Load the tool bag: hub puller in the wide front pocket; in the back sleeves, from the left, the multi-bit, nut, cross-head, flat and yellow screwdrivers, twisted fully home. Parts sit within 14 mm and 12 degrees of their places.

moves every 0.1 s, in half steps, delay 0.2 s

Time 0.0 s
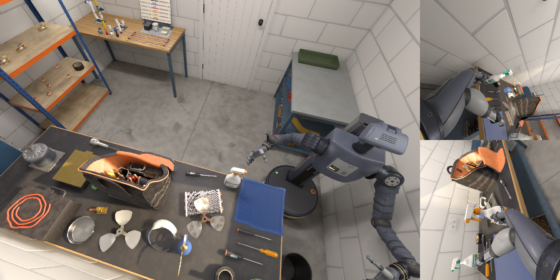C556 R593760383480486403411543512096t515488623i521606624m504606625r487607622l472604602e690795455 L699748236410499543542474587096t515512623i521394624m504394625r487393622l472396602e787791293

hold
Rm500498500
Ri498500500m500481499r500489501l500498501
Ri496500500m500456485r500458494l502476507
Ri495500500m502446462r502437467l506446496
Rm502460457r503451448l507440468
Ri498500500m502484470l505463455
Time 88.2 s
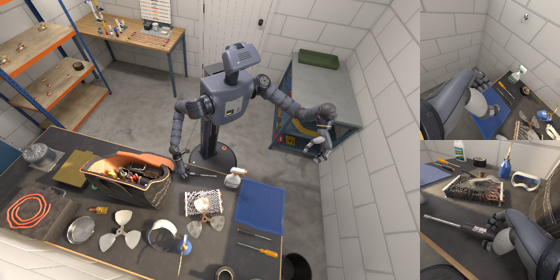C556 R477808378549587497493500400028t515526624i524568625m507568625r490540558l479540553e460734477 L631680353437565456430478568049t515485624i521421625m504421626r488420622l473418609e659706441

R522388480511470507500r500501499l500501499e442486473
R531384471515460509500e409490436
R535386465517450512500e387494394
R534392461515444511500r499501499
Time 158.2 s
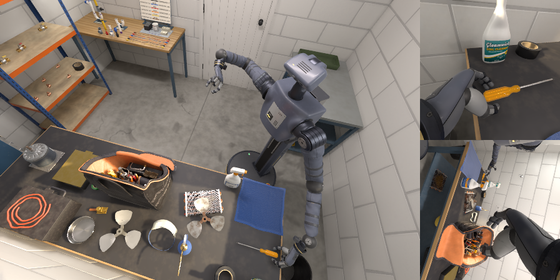C556 R512694482433559455559506419050t515514624i524579625m507580625r490541566l479539559e584700560 L614810252438577517527500596040t515480624i524426625m506425625r490459566l479461559e670747339

Lt500496500i500505500m500506500
Lt500496500i500505500m500506500
Lt500496500i500505500m500506500
Lt500496500i500505500m499506499
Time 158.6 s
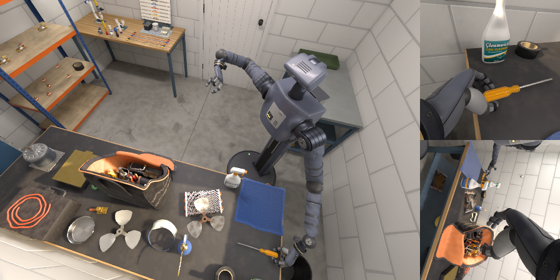C556 R512694482433559455559506419050t515514624i524579625m507580625r490541566l479539559e584700560 L614810252438577518528500596029t515476624i524433625m507430626r490459566l479461559e670747339

Lt500496500i500505500m499507499
Lt500501500i500499500
Li500499500m500505500
Lt500491498i499505499m500503499
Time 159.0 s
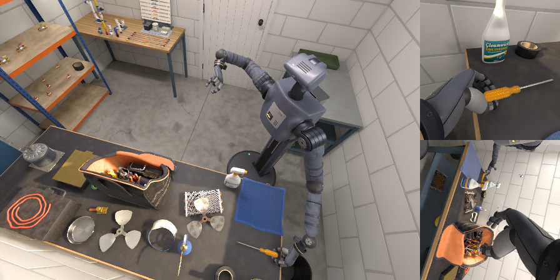C556 R512694482433559455559506419050t515514624i524579625m507580625r490541566l479539559e584700560 L614810252438576518528500596025t515475625i524435626m506435626r490459566l479461559e670747339

Lt502479494i498511497m500507497r500500498l500500498
Lt503470489i498515495m499512494r500500497
Lt503469489i498516495m499514494r500500497l501500497
Li498516494r500500497
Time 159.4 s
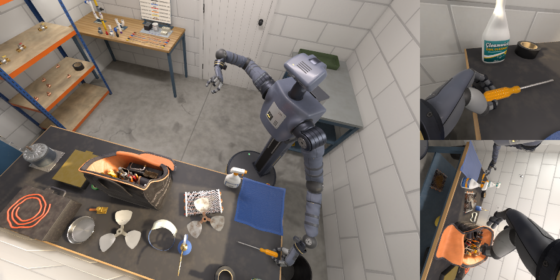C556 R512694482433559455559506419050t515514624i524579625m507580625r490541566l479539559e584700560 L614810252438576518528500596021t515472624i524436626m507436625r490459564l479461558e670747339

Lt503471489m499514494r500500497l501499498
Lr500500497l500500498
Lr500500497l500500498
L500496500
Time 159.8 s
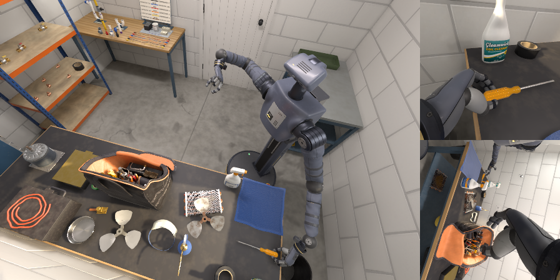C556 R512694482433559455559506419050t515514624i524579625m507580625r490541566l479539559e584700560 L614810253438576518528500596021t515472624i524437625m506436625r490459560l479460555e670747339

L496470500r500499497l500499498
L490436501498504500500t503474491i497514496m499512495l500499498
L474404504494510501500t503478493i498512497m499510496
L457388510494514501500i498512496r500499499l500499499
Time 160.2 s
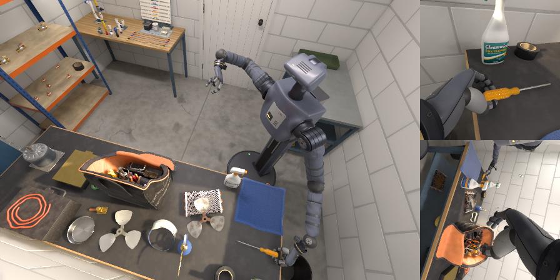C556 R512694481433559455559506419050t515514624i524579625m507580625r490541566l479539559e584700560 L613804253439577518529500596021t515472624i524437625m506436625r490459557l479460552e674746339

L439386513492518503500t503475491i498514495m500512495
L428396516490522503500t504472489i498515494m500513494r499499499l500499499
L420404517490524503500t504470489i498516494m500514494r499499499
L414408519488524503500
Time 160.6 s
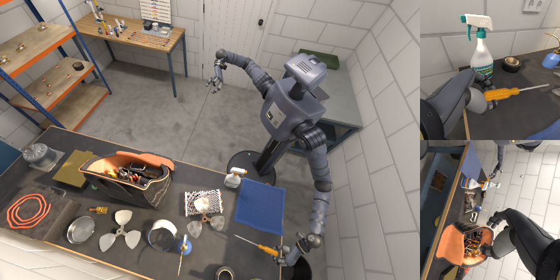C556 R512694481433559455559506419050t515514624i524579625m507580625r490541566l479539559e584700560 L601780256440577521541507591021t515472624i524437626m506436625r490458556l478459551e679741336

L410410520486526505500e484478456
L408410520484528505500
R500500500 L410412520484528503500
L410412520482526502500
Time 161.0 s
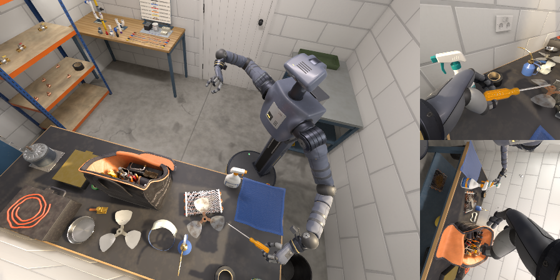C556 R512694481433559455559506419050t515514624i524579625m507580625r490541566l479539559e583700560 L582761260443579524558517580020t514472624i525437625m507436625r490457556l478458551e676736327

L412408518478526502500
L416402517474526502500
L422398515472526502500
L429394514468526499500
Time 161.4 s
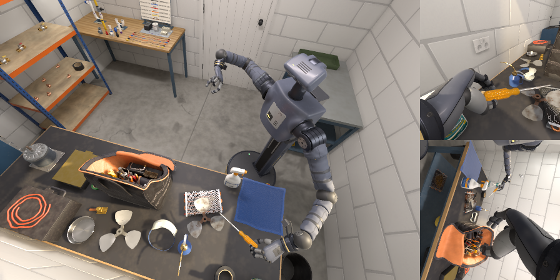C556 R512694481433559455559506419050t515514624i524579625m507580625r490541566l479539559e583700560 L562741264448582522572530562020t514472624i525437625m507436625r490457556l478458551e667728315

L437390509464526499500
L446392503462524501500t505470488
L458408496466520501500
L470430493474514502500
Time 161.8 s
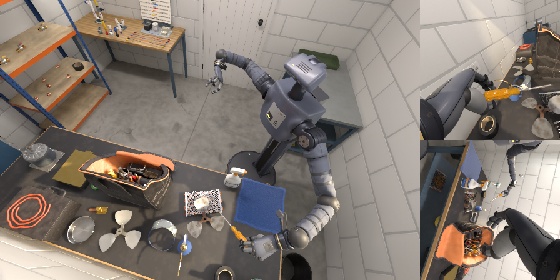C556 R512695481433559455559506419050t515514624i524579625m507580625r490541566l479539559e583700560 L548718266452587509583542537020t514472624i525437625m507436625r490457556l478458551e657716304

L486462495486508503500
hold
hold
hold
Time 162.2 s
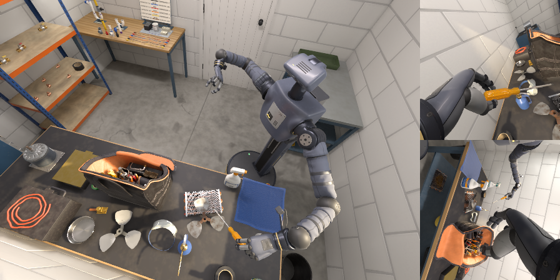C556 R512695481433559455559506419050t515514624i524579625m507580625r490541566l479539559e583700560 L544708264451587501585547526020t515472624i525437625m507436625r490457556l478458551e652711301

L500500502t506470489
R500500500 B500500496
L502498500 B500500487
B500500474
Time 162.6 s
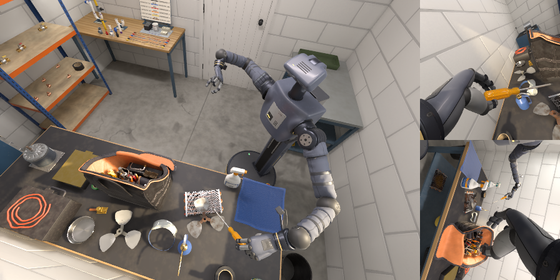C556 R512694482433559455559506419050t515514624i524579625m507580625r490541566l479539559e584700560 L544709265451587501584547526020t516472624i525437625m507436625r490457556l478458551e652712301

L498498502 B500500461
R500500504 B500500449
L498498504 B500500440
R502500504 B500500433
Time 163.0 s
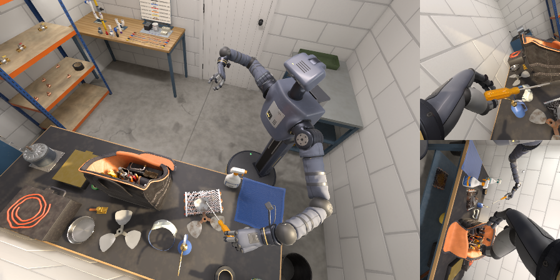C556 R518694495428559463550506413050t515514624i524579625m507580625r490541566l479539559e598700565 L526709275451587507587547516020t516472624i525437625m507436625r490457556l478458551e637712300

L500498502 B500500428
L500498502 B500500425
B500500425
B500500428
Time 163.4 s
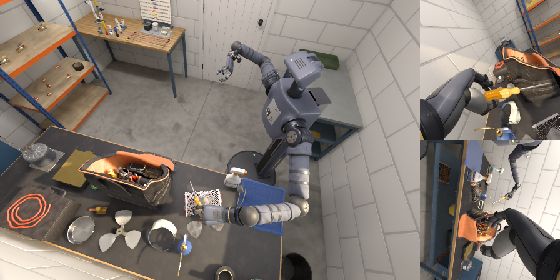C556 R533694519422559479530506405050t515514624i524579625m507580625r490541566l479539559e627700570 L494709303454587517588547497020t516472624i525437625m507436625r490457556l478458551e608712303

B500500434
B500500441
B500500451
L502498496 B500500462
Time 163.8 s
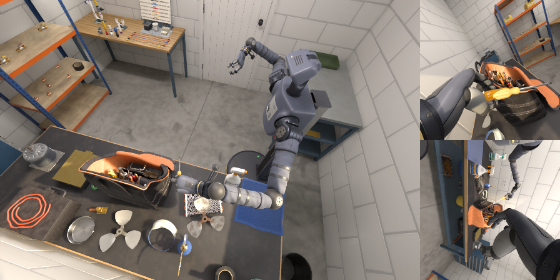C556 R552694538419559495510505401050t515514624i524579625m507580625r490541566l479539559e654700569 L469709335459587526586547479020t516472624i525437625m507436625r490457556l478458551e581712311

B500500474
R498500498 L502500496 B500500487
L502500496 B504500497
R498500498 B514500501
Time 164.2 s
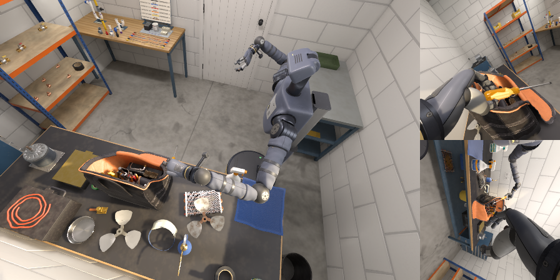C556 R561695545419559502501505400050t515514624i524579625m507580625r490541566l479539559e666700567 L462708349461587529584547472020t516472624i525437625m507436625r490457556l478458551e571712316

B528500501
B540500501
B549500501
B556500500
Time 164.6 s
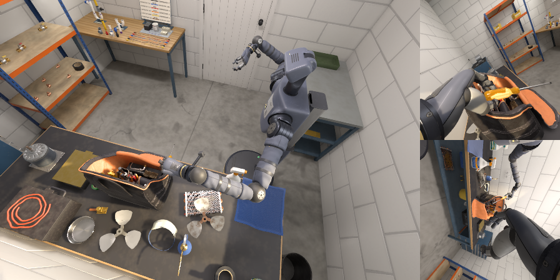C556 R551694546419558502501506400050t515514624i524579625m507580625r490541566l479539559e655700569 L452708350460587529584547472020t516472624i525437625m507436625r490457556l478458551e561712318

B561500500
B563500500
B561500500
B556500500
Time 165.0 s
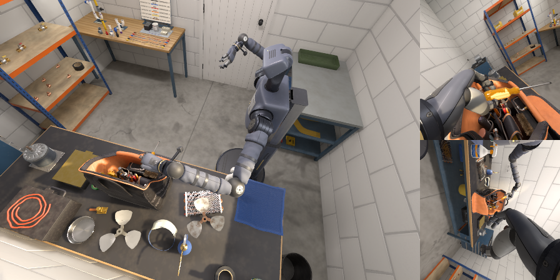C556 R525694552419559502501506400050t515514624i524579625m507580625r490541566l479539559e629700575 L426708356461587529584547472020t516472624i525437625m507436625r490457556l478458551e536712324

B549500500
B540500500
B529500500
B516500500
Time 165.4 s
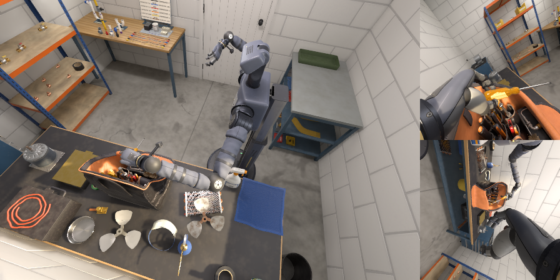C556 R503695558419559502501505400050t515514624i524579625m507580625r490541566l479539559e608700580 L404709362461587529584547472020t516472624i525437625m507436625r490457556l478458551e514712329

hold
hold
hold
hold
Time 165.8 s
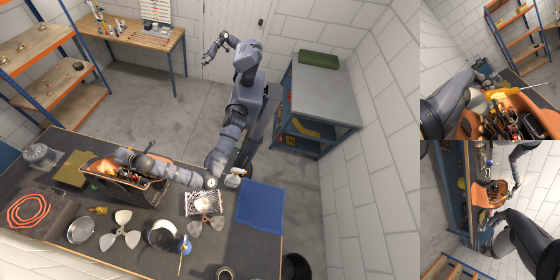C556 R500695558419559502501506400050t515514624i524579625m507580625r490541566l479539559e604700581 L401709362461587529584547472020t516472624i525437625m507436625r490457556l478458551e510712330

hold
L482474502490510503500
L470444499477522506500
L462430499467524507500e418468537
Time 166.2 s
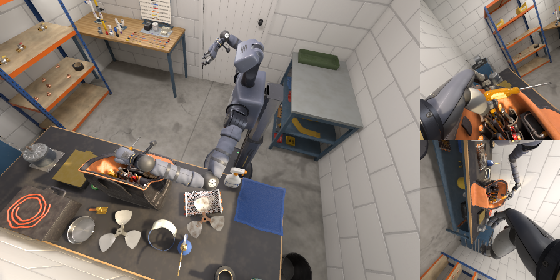C556 R499695558419559502501506400050t515514624i524579625m507580625r490541566l479539559e604700581 L399707363461588528583547468020t516472624i525437625m507436625r490457556l478458551e508710331

L458438500463524505500t503470489i496516494m499512495e405474556
L454438502458520502500e406460560
L458432498448512501500
L468418493441506507500
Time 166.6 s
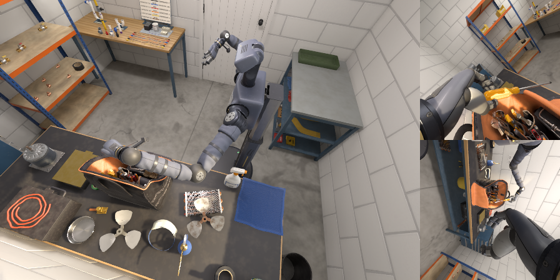C556 R500695558419559502501506400050t515514624i524579625m507580625r490541566l479539559e604700581 L390694362462592510573537443021t515472624i523437625m506436625r490457556l478458551e489703341

L485402491440508515500
L495398490442514521500
L497410486444518523500
L496440482446520523500
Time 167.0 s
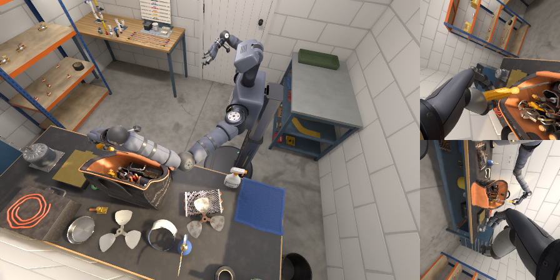C556 R500695558419559502501506400050t515514624i524579625m507580625r490541566l479539559e604700581 L385674358453584473566513426021t515472624i523437625m506436625r490457556l478458551e480688347

L492490475450522522500
L490532471458518518500
L492556475475512512500
L495554484
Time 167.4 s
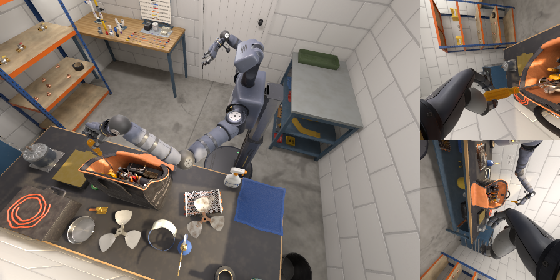C556 R500695559419559502501505400050t515514624i524579625m507580625r490541566l479539559e604700581 L383669353436561453554493416021t515472624i523437625m506436625r490457556l478458551e482688344

L499530494498502502500
hold
hold
hold
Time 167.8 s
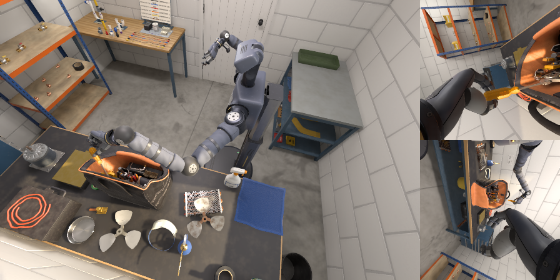C556 R500695558419559502501506400050t515514624i524579625m507580625r490541566l479539559e604700581 L382676350433557453552490415021t515472624i523437625m506436625r490457556l478458551e486692341

hold
L502520500500500502500
L504538504498502504500
L502548502
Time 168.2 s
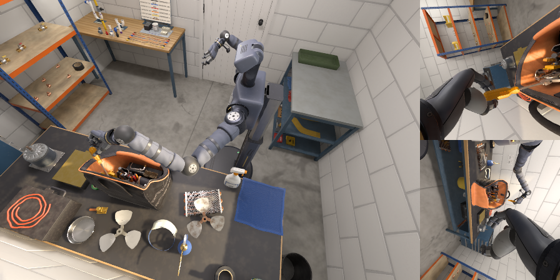C556 R500695558419559502501506400050t515514624i524579625m507580625r490541566l479539559e604700581 L382678351433557453552490415021t515472624i523437625m506436625r490457556l478458551e487693341

L500550500
L498552498
L498552496
L499550492
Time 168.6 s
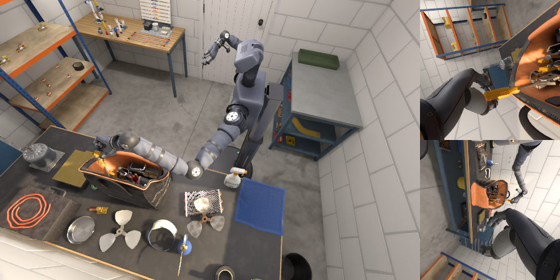C556 R500695558419559502501506400050t515514624i524579625m507580625r490541566l479539559e604700581 L382689351432555453551490415021t515472624i523437625m506436625r490457556l478458551e491697338

L499550490502500502500
L499550490
L499550490
L497550490502500500500
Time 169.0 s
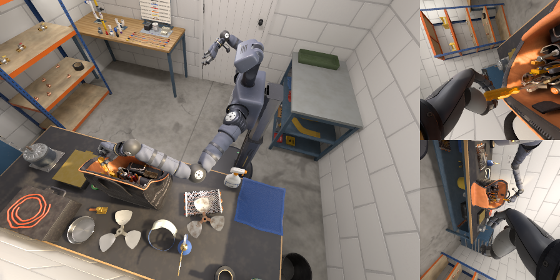C556 R500695558419559502501506400050t515514624i524579625m507580625r490541566l479539559e604700581 L381700349431555453551491415021t515472624i523437625m506436625r490457556l478458551e496701335

L497550490504500500500
L495550488504500500500
L495548488t503471489
L495550490504502500500
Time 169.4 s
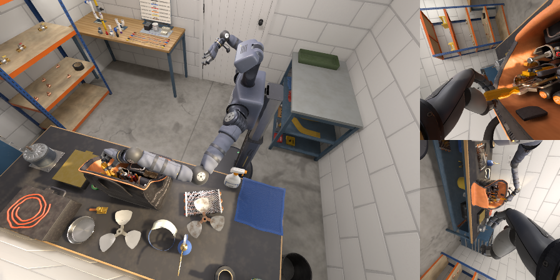C556 R500695558419559502501506400050t515514624i524579625m507580625r490541566l479539559e604700581 L380712346431556454551493414021t515472624i523437625m506436625r490457556l478458551e498704334

L495550490504500500500
L495548488504496500500
L495548488504494500500
L493548487504492500500
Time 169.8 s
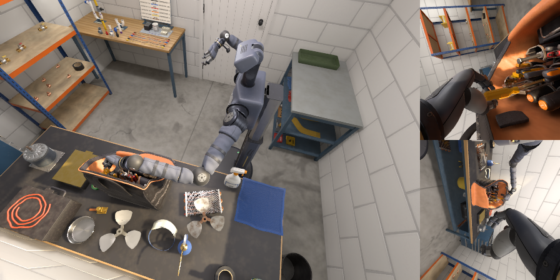C556 R500695558419559502501506400050t515514624i524579625m507580625r490541566l479539559e604700581 L379723344431557455552496415021t515472624i523437625m506436625r490457556l478458551e500708335

L493548487504488498500
L493556489504482496500
L487562491505476494500
L481534492504474498500t505470489i499515495m499513494
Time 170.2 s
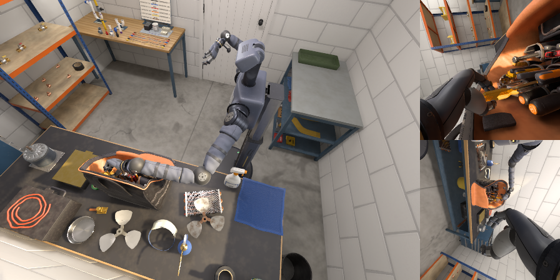C556 R501695559419558502501505400050t515514624i524579625m507580625r490541566l479539559e604700581 L379730342435558451560499420021t513472624i523437625m506436625r490457556l478458551e500711336

L490508499502474500500
L498502500500472502500
L496506500500472502500
L492510499500474502500
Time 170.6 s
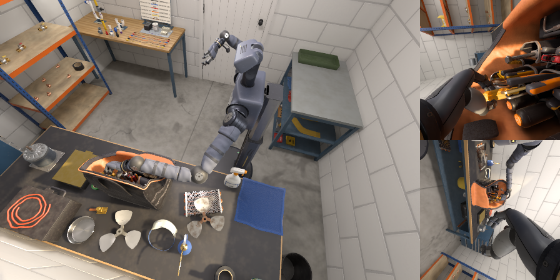C556 R500695559419559502501505400050t515514624i524579625m507580625r490541566l479539559e604700581 L377735341446560441574500433020t513472624i524437625m506436625r490457556l478458551e497716341

L490514499500474502500
L494516497502474502500t503470489
L496518496502476502500
L496516496500484502500
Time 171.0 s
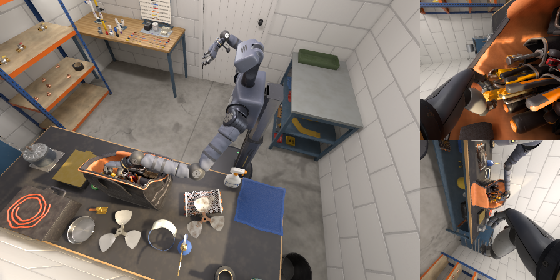C556 R500695559419559502501505400050t515514624i524579625m507580625r490541566l479539559e604700581 L376738341458560432586502449020t513472624i524437625m506436625r490457556l478458551e493721348

Lt503477493i498511496m500510496
Lt501492498i499504499m500503499
L500502496t500501500i500499500m500499500
Lt500502500i500498500m500498500
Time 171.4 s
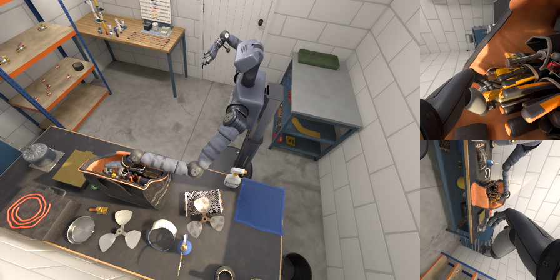C556 R500695559419559502501505400050t515514624i524579625m507580625r490541566l479539559e604700581 L376739341462559429589503455021t512473624i524437625m506436625r490457556l478458551e492723350

Lt500503500i500497500m500497500
Lt500503500i500496500m500496500
Lt501504500i500493500m500496500r500500503l500502504
Lt502501500i500495500m500497500r500501504l500501503
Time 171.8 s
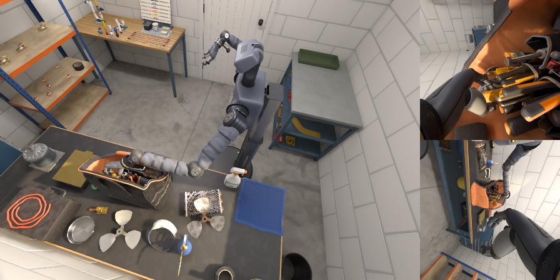C556 R500695558419559502501506400050t515514624i524579625m507580625r490541566l479539559e604700581 L376740340462559429589503455029t513477624i524433625m506432625r490457556l478458551e492723350

Li500498500m500497500r500502507l501502506
Lt501499500r500501504l501500503
Lr500499503l500500503
Lm500501500r500500502l500500502
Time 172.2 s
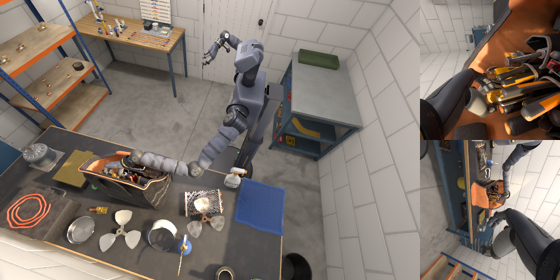C556 R500695558419559502501506400050t515514624i524579625m507580625r490541566l479539559e604700581 L376740341462559429589503455034t514478624i524429625m506429625r490459562l478460556e492723350

L502500500r500500502
Ll501500501
Lr500500501l501500501
Lr500501501
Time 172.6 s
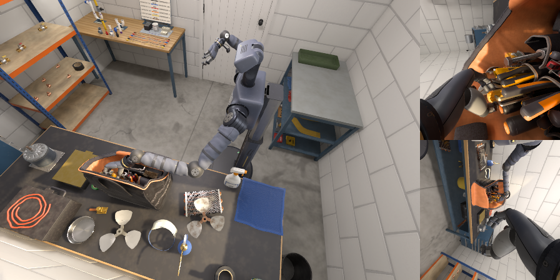C556 R500695558419559502501506400050t515514624i524579625m507580625r490541566l479539559e604700581 L376740341462559429589503455033t514478624i524429625m506430625r490459564l478460558e492723350

Lm500499500
Lr500501501
hold
L503494506
L512474527500500498500
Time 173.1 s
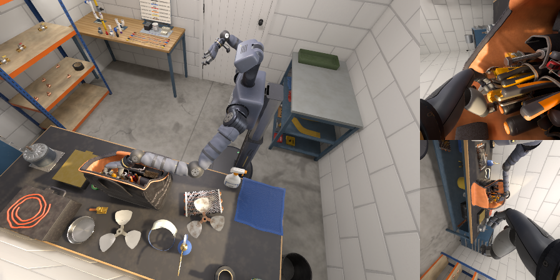C556 R500695558419559502501506400050t515514624i524579625m507580625r490541566l479539559e604700581 L376740341462559429589503455034t514478624i524429625m506429625r490460566l479461559e492723350

L522452552
L532432573502502496500
L535424585505502490500t501506500i500494500m500494500
L529422587512504479500t501514500i500485500m500486500
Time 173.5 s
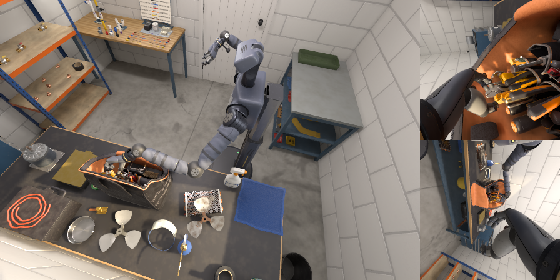C556 R500695558419559502501506400050t515514624i524579625m507580625r490541566l479539559e604700581 L380731351463560430589502454034t514478624i524429625m506429625r490460566l479461559e492722350

L521424586515502471500t500517500i500483500m500483500
L513424585513494469500
L509428583509488469500
L508438571505488470500
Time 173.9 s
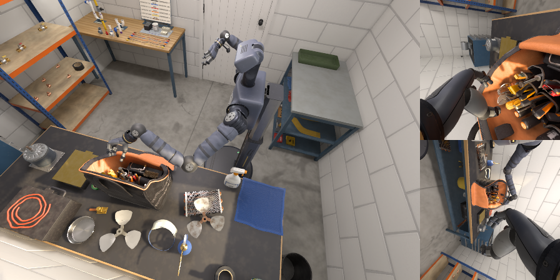C556 R500694558419559502501506400050t515514624i524579625m507580625r490541566l479539559e604700581 L386714370475572435588490454067t515494625i524412626m506412625r490460566l479461559e480715360

L505456553502492478500
L504478526501496488500
hold
hold
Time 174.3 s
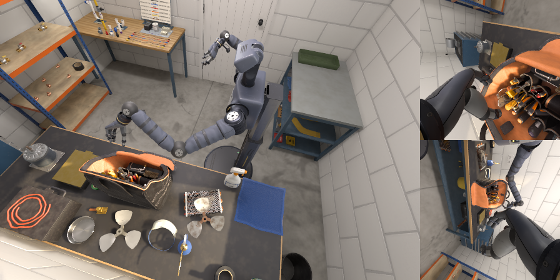C556 R500695559419559502501505400050t515514624i524579625m507580625r490541566l479539559e604700581 L388705382491576436588476460070t515496624i524411625m506411625r490460566l479461559e470705372

hold
hold
hold
hold
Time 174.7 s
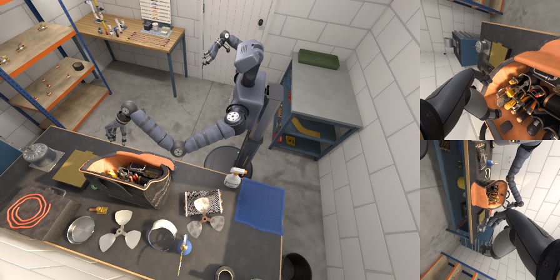C556 R500695558419559502501506400050t515514624i524579625m507580625r490541566l479539559e604700581 L388705381491576436588476460070t515496624i524411625m506411625r490460566l479461559e470705372

hold
hold
hold
hold
hold
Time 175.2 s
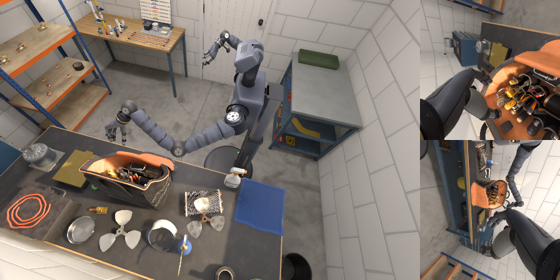C556 R500695558419559502501506400050t515514624i524579625m507580625r490541566l479539559e604700581 L388705381491576436588476460070t515496624i524411625m506411625r490460566l479461559e470705372

hold
hold
hold
hold
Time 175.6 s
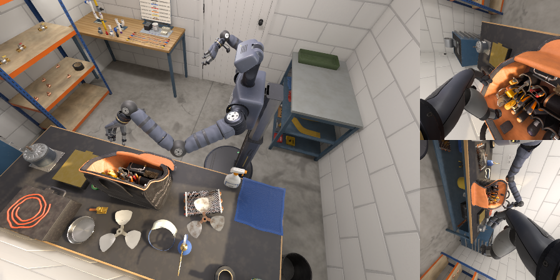C556 R500695558419559502501506400050t515514624i524579625m507580625r490541566l479539559e604700581 L388705381491576436588476460070t515496624i524411625m506411625r490460566l479461559e470705372

hold
hold
hold
hold
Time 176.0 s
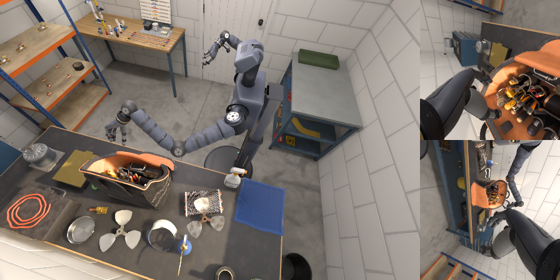C556 R500695558419559502501506400050t515514624i524579625m507580625r490541566l479539559e604700581 L388705381491576436588476460070t515496624i524411625m506411625r490460566l479461559e470705372

done
